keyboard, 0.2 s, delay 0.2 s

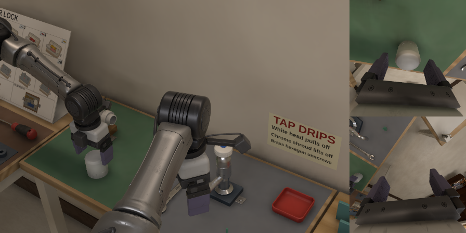R -16 696 697, 0 100 0, 29 0 -96, 94. L -282 932 1088, 0 100 0, 84 0 -54, 84. Base. Camera 1003, -4 60 80, 100 6 0

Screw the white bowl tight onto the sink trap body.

L> f7 x12
